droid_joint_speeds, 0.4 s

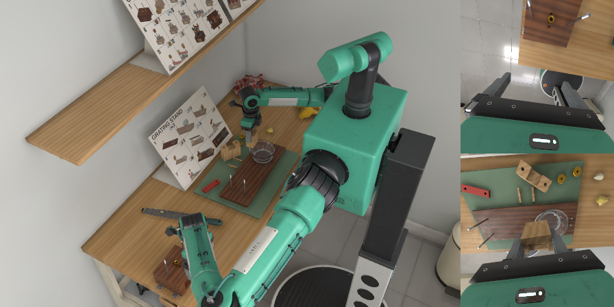R joints 36 38 -44 105 52 -104 38, 541 -241 193, -1 -1 -100, 12 -99 1, 52. L joints 31 82 -58 126 68 -73 46, 379 406 201, -1 0 -100, 1 -100 0, 110. Torso joints 841. Base. Camera -179 1010 1483, 40 -60 -69, -86 -51 -6

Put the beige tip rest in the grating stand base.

[-0.14, 0.19, 0.17, 0.06, 0.05, 0.05, 1.00, 0.62, 0.00, 0.00, 0.00, 0.00, 0.00, 0.00, 0.00, 0.00, 0.001, 0.000, 0.000, 0.000]
